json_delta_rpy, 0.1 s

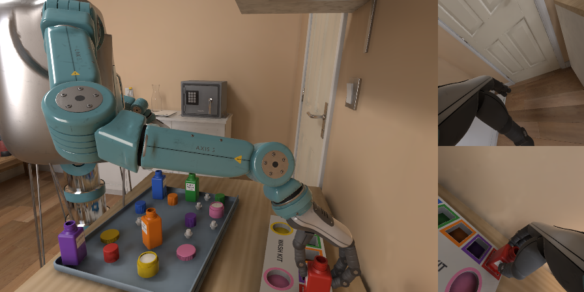R 419 -643 86, 0 0 -100, 80 -60 0, 33, tips 15 22 124, 21 69 125, 4 70 125. L 335 368 44, 0 0 -100, -100 0 0, 96, tips 15 12 123, 21 -106 124, 4 -106 125. Base. Camera 111 -915 419, 37 89 -28, 93 -38 2

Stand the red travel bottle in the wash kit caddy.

{"right": {"position": {"x": -0.1, "y": -0.1, "z": -2.6}, "grip": 0.19}}
